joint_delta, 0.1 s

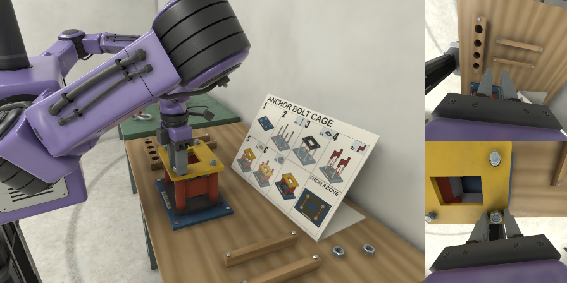R joints 127 31 59 127 90 76 57, 352 -69 164, 0 0 -100, 8 -100 0, 34. L joints 127 67 58 112 -43 -106 -21, 459 306 212, 0 0 -100, 100 -9 0, 20. Torso joints 744. Base. Camera 145 -677 538, 41 80 -43, 89 -46 -1

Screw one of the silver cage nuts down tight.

R498499502498499504084500 B500500500
